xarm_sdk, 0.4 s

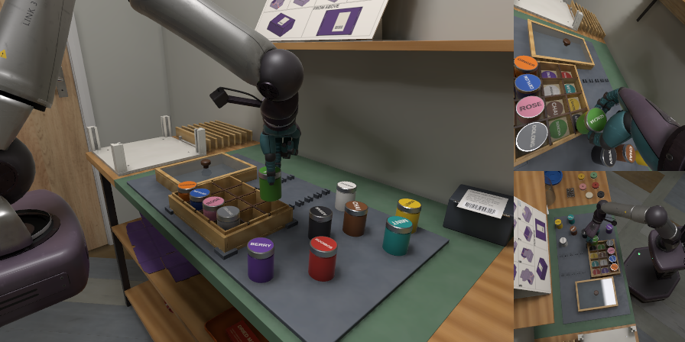R 513 -87 143, 0 0 -100, 71 70 0, 40, tips 15 17 124, 24 73 125, 6 70 125, -10 42 57, -22 41 52. Base. Camera 93 -549 394, 59 72 -37, 77 -64 -1
arm.set_servo_cartesian([512.9, -87.4, 143.4, 180.0, 0.2, 134.4])
arm.set_gripper_position(353)
arm.move_thumb(15.2, 17.0, 124.4)
arm.move_index(24.0, 73.3, 125.3)
arm.move_middle(5.6, 70.4, 124.7)
arm.move_ring(-10.0, 41.6, 57.0)
arm.move_little(-21.6, 41.0, 52.0)
base.move(0.0, 0.0, 0.0)

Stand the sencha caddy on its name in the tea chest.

arm.set_servo_cartesian([467.8, -72.6, 128.4, 179.9, -0.5, 135.2])
arm.set_gripper_position(226)
arm.move_thumb(16.8, 31.5, 122.1)
arm.move_index(23.0, 64.9, 123.9)
arm.move_middle(6.6, 65.4, 123.7)
arm.move_ring(-10.5, 42.1, 56.6)
arm.move_little(-21.5, 41.7, 51.2)
base.move(0.0, -0.1, 0.0)
